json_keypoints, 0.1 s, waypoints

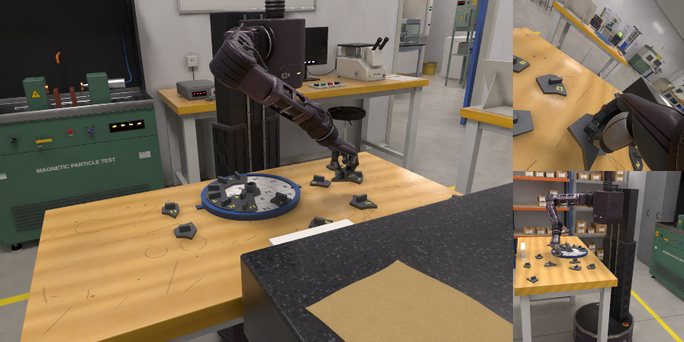R 398 -82 87, 0 6 -100, 60 80 5, 6, tips 12 30 104, 20 48 105, 5 48 105, -8 35 47, -18 35 43. Base. Camera 983 -960 497, -69 63 -36, 68 73 -3
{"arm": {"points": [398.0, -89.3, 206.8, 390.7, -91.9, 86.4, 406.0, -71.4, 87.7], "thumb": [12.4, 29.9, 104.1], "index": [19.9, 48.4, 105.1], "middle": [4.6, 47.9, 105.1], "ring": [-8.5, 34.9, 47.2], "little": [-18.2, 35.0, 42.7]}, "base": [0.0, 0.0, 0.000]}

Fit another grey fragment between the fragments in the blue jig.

{"arm": {"points": [357.1, -181.8, 208.0, 350.5, -180.0, 87.8, 360.5, -162.7, 89.2], "thumb": [13.7, 41.4, 99.7], "index": [19.1, 43.5, 103.1], "middle": [4.4, 42.1, 102.5], "ring": [-7.9, 34.4, 47.8], "little": [-17.7, 34.2, 43.1]}, "base": [0.3, 0.5, 0.000]}
